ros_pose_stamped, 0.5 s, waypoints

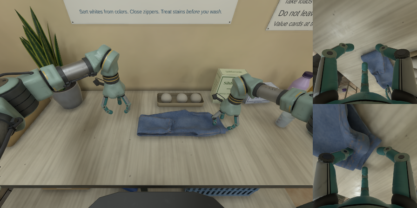R 592 -342 883, 0 5 -100, 16 -99 -5, 65, tips 0 -40 147, 35 20 147, -35 20 147. L 581 173 999, 0 0 -100, 100 9 0, 60, tips 0 38 147, 33 -19 147, -33 -19 147. Base. Head 0 42. Camera 111 -1 1449, 74 0 -67, 0 -100 0
right_pose: {position: {x: 0.5920, y: -0.3423, z: 0.8831}, orientation: {x: -0.996, y: -0.080, z: -0.002, w: 0.027}}
right_gripper: {position: 0.0651}
right_thumb: {thumb_x: 0.0000, thumb_y: -0.0403, thumb_z: 0.1467}
right_index: {index_x: 0.0354, index_y: 0.0203, index_z: 0.1465}
right_middle: {middle_x: -0.0351, middle_y: 0.0202, middle_z: 0.1466}
left_pose: {position: {x: 0.5808, y: 0.1731, z: 0.9990}, orientation: {x: 0.676, y: 0.737, z: 0.001, w: 0.000}}
left_gripper: {position: 0.0599}
left_thumb: {thumb_x: 0.0000, thumb_y: 0.0376, thumb_z: 0.1467}
left_index: {index_x: 0.0329, index_y: -0.0190, index_z: 0.1467}
left_middle: {middle_x: -0.0330, middle_y: -0.0192, middle_z: 0.1466}
base: {forward: 0.0000, left: 0.0000, turn_left: 0.000}
head: {pan: 0.001, tilt: 0.732}

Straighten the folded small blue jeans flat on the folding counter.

right_pose: {position: {x: 0.5918, y: -0.3409, z: 0.8759}, orientation: {x: -0.996, y: -0.080, z: -0.002, w: 0.026}}
right_gripper: {position: 0.0599}
right_thumb: {thumb_x: 0.0000, thumb_y: -0.0352, thumb_z: 0.1466}
right_index: {index_x: 0.0314, index_y: 0.0183, index_z: 0.1465}
right_middle: {middle_x: -0.0311, middle_y: 0.0172, middle_z: 0.1466}
left_pose: {position: {x: 0.5807, y: 0.1732, z: 0.9988}, orientation: {x: 0.676, y: 0.737, z: 0.001, w: 0.000}}
left_gripper: {position: 0.0600}
left_thumb: {thumb_x: 0.0000, thumb_y: 0.0373, thumb_z: 0.1467}
left_index: {index_x: 0.0327, index_y: -0.0185, index_z: 0.1467}
left_middle: {middle_x: -0.0327, middle_y: -0.0190, middle_z: 0.1466}
base: {forward: 0.0000, left: 0.0001, turn_left: 0.000}
